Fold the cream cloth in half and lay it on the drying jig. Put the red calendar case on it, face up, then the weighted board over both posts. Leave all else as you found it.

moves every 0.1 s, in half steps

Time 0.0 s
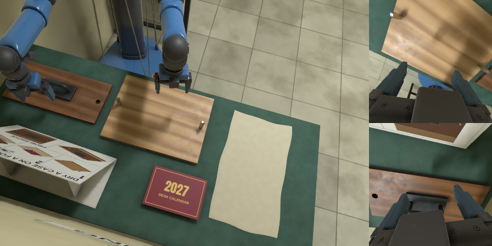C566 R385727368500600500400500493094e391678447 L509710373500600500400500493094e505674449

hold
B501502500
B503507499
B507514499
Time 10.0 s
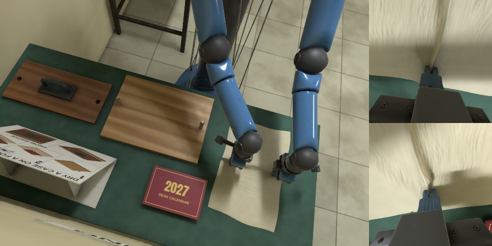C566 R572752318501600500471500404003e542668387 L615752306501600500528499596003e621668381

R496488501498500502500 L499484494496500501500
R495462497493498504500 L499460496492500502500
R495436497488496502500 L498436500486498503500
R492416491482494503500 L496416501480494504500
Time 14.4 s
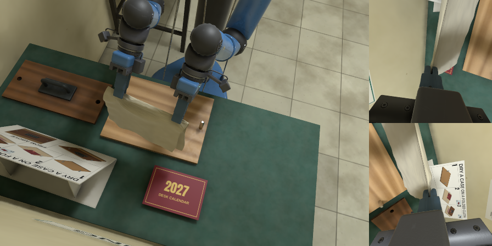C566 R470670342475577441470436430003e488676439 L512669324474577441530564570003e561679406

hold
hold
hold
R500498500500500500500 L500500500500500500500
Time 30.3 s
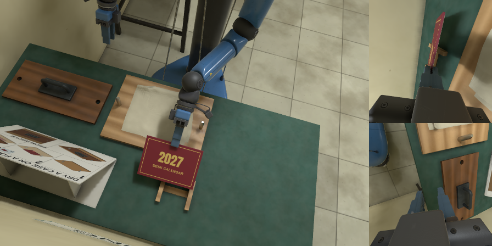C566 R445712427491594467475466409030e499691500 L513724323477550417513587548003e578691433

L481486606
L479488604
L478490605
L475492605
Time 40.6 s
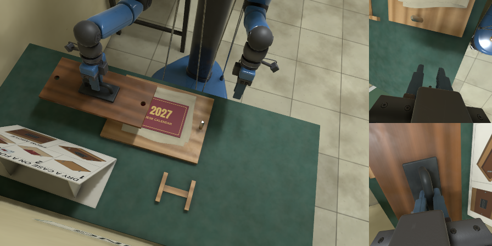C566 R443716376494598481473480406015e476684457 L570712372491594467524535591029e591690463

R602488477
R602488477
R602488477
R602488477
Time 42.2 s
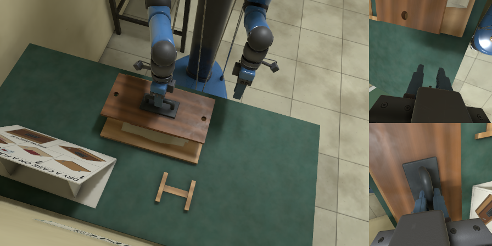C566 R498717362495598480474480406015e494682450 L570712372491594467524535591029e591690463

hold
R501486504
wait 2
R502488503
hold
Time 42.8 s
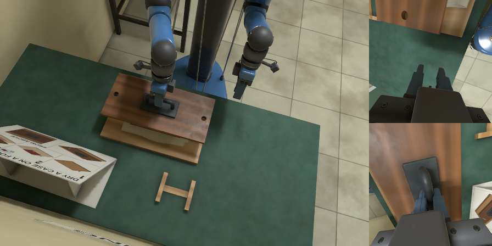C566 R498716362495598480474480406015e494682450 L571712372491594467524535591029e591690463

R502492503
R501500504
R500508503501502502500
R500516503
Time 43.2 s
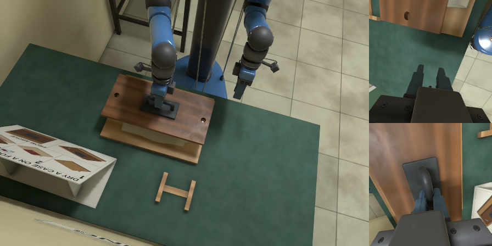C566 R498720362494598481473480406015e494683451 L571712372491594467524535591029e591690463

R501520502
R502526503
R501530504
R501532504
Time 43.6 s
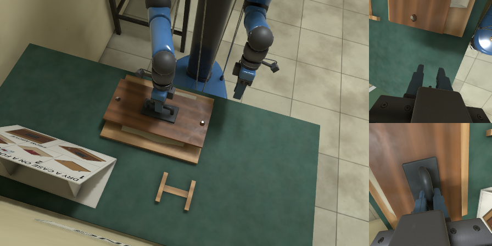C566 R498729362494598481473480406015e494683452 L571712372491594467524535591029e591690463

R501524504
R502510503
R501508502500500500540
R501500502500500500540
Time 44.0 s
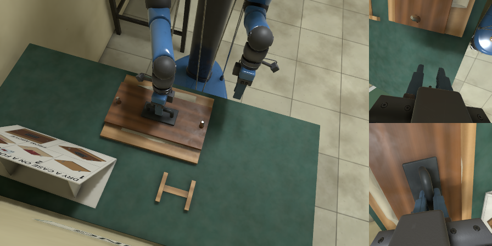C566 R498734362494598481474480406015e494684453 L571712372491594467524535591029e591690463

R501496504500500500540
R500496503500500500540
R501502504502500499532
hold
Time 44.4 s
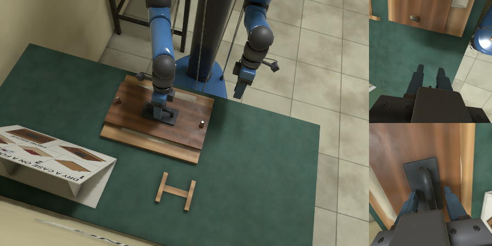C566 R498733362495598480473480406055e493684453 L571712372491594467524535591029e591690463

hold
hold
R500500503
hold
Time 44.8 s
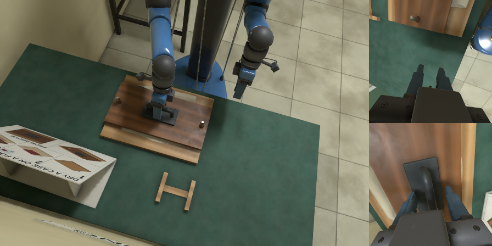C566 R498733363495598481473480406060e493684453 L571712372491594467524535591029e591690463

hold
hold
hold
hold
R499500498
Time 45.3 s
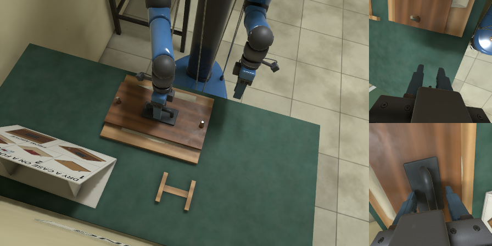C566 R498734363495598481473480406060e493684453 L571712372491594467524535591029e591690463

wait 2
R500500500
hold
R500498500
R500486503
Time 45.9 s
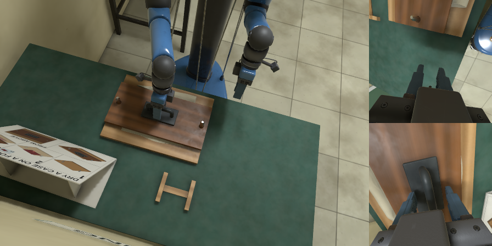C566 R498733362495598481473480406060e493684453 L571712372491594467524535591029e591690463

R501470504
R500450510498500501500
R496432518497500502500
R482432530492500503500
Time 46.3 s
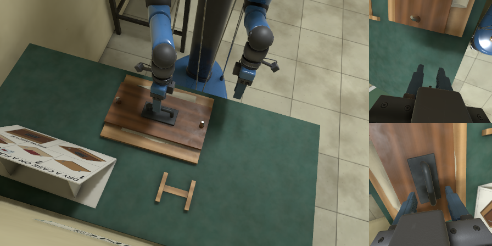C566 R497721365494597478474477406060e493684454 L571712372491594467524535591029e591690463

R467440539486500505500
R459448545484498505500
R457454546482498503500
R465468538485500503500
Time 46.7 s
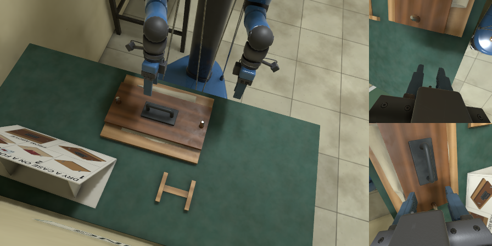C566 R489710375491594466475465410060e491688466 L571712372491594467524535591029e591690463

R479480523491500504500
R490490510
hold
hold
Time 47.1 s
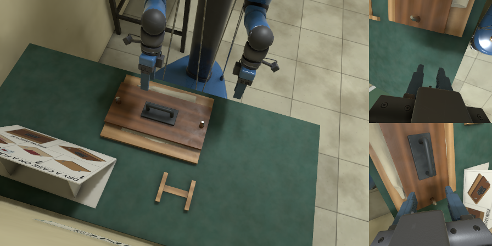C566 R487708377490593464476462411060e490689470 L571712372491594467524535591029e591690463

hold
hold
hold
hold
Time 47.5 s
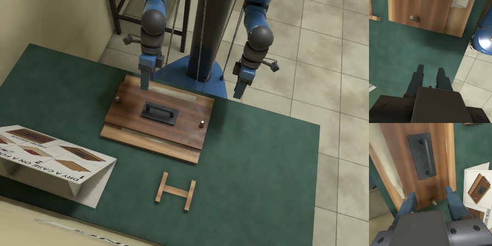C566 R487708377490593464476462411060e490689470 L571712372491594466524535591029e591690463

hold
hold
hold
hold
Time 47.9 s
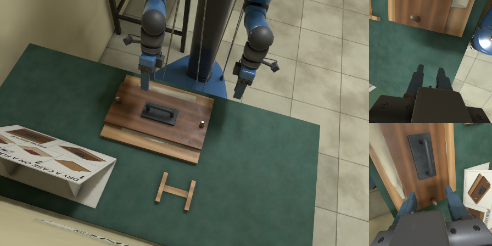C566 R487708377490593464476462411060e490689470 L571712372491594467524535591029e591690463

hold
hold
hold
hold
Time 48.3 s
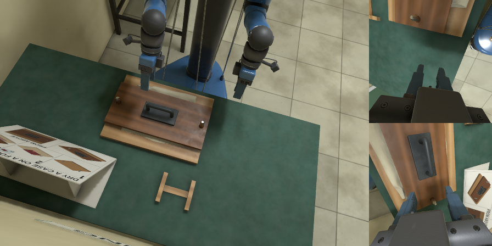C566 R487708377490593464476462411060e490689470 L571712372491594467524535591029e591690463

done
